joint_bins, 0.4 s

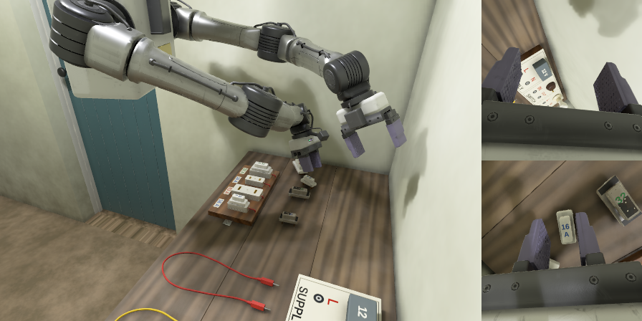R joints 64 -7 -101 62 45 -86 -58, 542 68 83, 35 -33 -88, -69 -73 0, 32. L joints 80 -8 -89 58 61 -58 -56, 641 -188 288, 46 -32 -82, 64 -52 56, 86. Torso joints 456. Base. Camera 422 -806 570, -12 87 -48, 99 13 -1

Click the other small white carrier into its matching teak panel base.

118 121 124 106 123 142 124 1 128 128 128 127 128 128 128 234 128 128 128 128
